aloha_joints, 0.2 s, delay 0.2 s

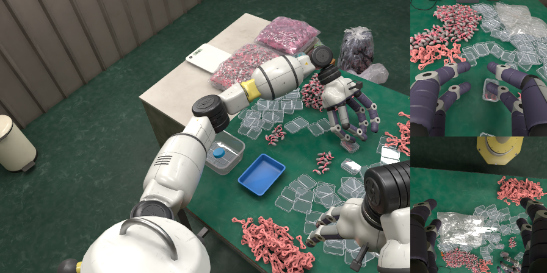R joints 104 -6 -65 79 99 -115 -44, 548 157 280, 0 0 -100, -70 72 0, 202, tips 29 -117 235, 29 116 235, -29 116 235, -29 -116 235. L joints 70 64 -54 59 -58 85 -156, 827 682 61, 33 -70 -64, -86 -49 10, 40, tips 29 33 234, 29 -33 234, -29 -33 234, -29 33 234. Torso joints 414. Camera 245 -128 1197, -1 64 -77, 98 -15 -14
[1.220, 1.121, -0.939, 1.022, -1.020, 1.476, -2.718, 0.20, 0.029, 0.033, 0.234, 0.029, -0.033, 0.234, -0.029, -0.033, 0.234, -0.029, 0.033, 0.234, 1.823, -0.111, -1.135, 1.373, 1.731, -2.009, -0.772, 1.00, 0.029, -0.117, 0.235, 0.029, 0.116, 0.235, -0.029, 0.116, 0.235, -0.029, -0.116, 0.235, 0.414]

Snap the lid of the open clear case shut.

[1.198, 1.124, -0.939, 1.031, -1.021, 1.452, -2.738, 0.20, 0.029, 0.033, 0.234, 0.029, -0.033, 0.235, -0.029, -0.033, 0.234, -0.029, 0.032, 0.236, 1.824, -0.113, -1.136, 1.367, 1.731, -2.010, -0.775, 1.00, 0.029, -0.117, 0.235, 0.029, 0.116, 0.235, -0.029, 0.116, 0.235, -0.029, -0.116, 0.235, 0.413]
